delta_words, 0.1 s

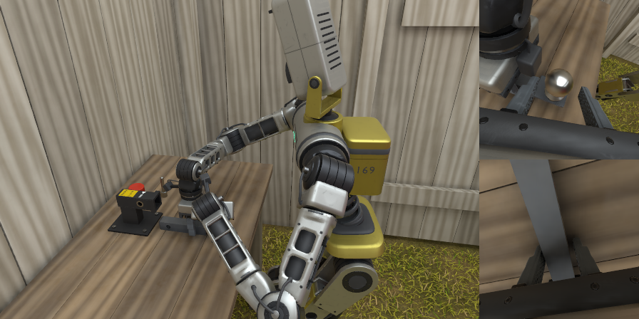R -161 714 899, 0 100 0, 22 0 98, 42. L -83 632 857, 4 65 76, 100 0 -5, 63. Base. Camera 729, -1 47 88, 100 3 0

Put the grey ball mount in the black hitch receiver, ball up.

R left 7 up 1 tipaway 0 close 1 L right 1 down 11 away 12 tipaway 0 open 1 B500500500
